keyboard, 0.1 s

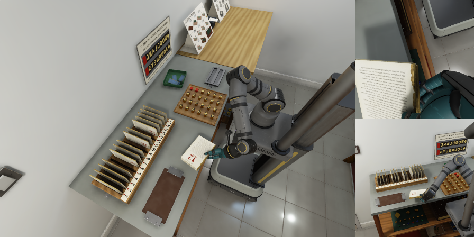R 118 799 356, -95 29 6, 30 95 12, 10, tips 13 32 103, 18 55 104, 3 53 104. Base. Camera 887, -3 81 59, 100 4 0

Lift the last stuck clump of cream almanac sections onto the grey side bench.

> a1 f8 s9 e4 j2 x10
